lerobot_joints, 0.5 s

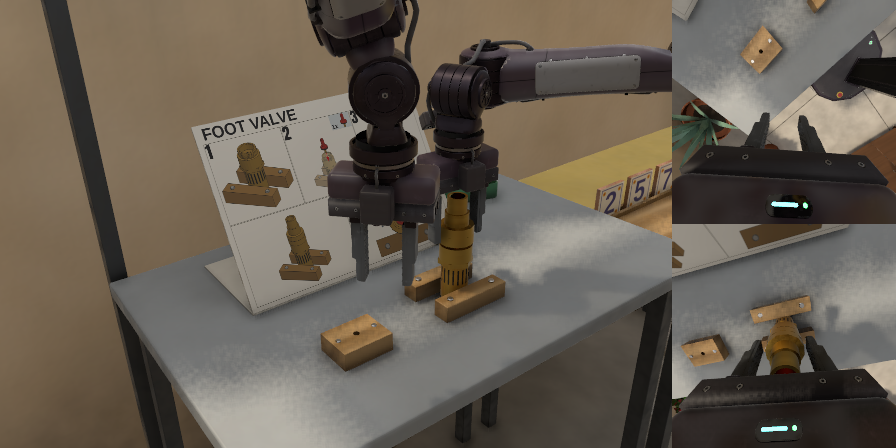R joints 6 0 -16 84 -70 -88 -61, 403 -70 118, 0 0 -100, -55 -83 0, 62. L joints 78 47 -111 108 -64 -17 75, 383 192 188, 0 0 -100, -96 -27 0, 40. Torso joints 945. Base. Camera 92 746 552, 48 -76 -44, -86 -52 -5
{"right_j1.pos": 5.8, "right_j2.pos": 0.2, "right_j3.pos": -15.7, "right_j4.pos": 84.2, "right_j5.pos": -69.5, "right_j6.pos": -88.4, "right_j7.pos": -61.4, "right_grip.pos": 56, "left_j1.pos": 78.2, "left_j2.pos": 46.9, "left_j3.pos": -111.2, "left_j4.pos": 108.5, "left_j5.pos": -63.7, "left_j6.pos": -17.1, "left_j7.pos": 74.8, "left_grip.pos": 37, "t1.pos": 945.0, "forward.pos": 0.0, "left.pos": 0.0, "turn_left.pos": 0.0}

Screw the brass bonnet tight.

{"right_j1.pos": 5.9, "right_j2.pos": -0.3, "right_j3.pos": -15.0, "right_j4.pos": 83.6, "right_j5.pos": -70.5, "right_j6.pos": -88.7, "right_j7.pos": -118.3, "right_grip.pos": 56, "left_j1.pos": 78.2, "left_j2.pos": 46.9, "left_j3.pos": -111.2, "left_j4.pos": 108.5, "left_j5.pos": -63.7, "left_j6.pos": -17.1, "left_j7.pos": 74.8, "left_grip.pos": 37, "t1.pos": 945.1, "forward.pos": 0.0, "left.pos": 0.0, "turn_left.pos": 0.0}
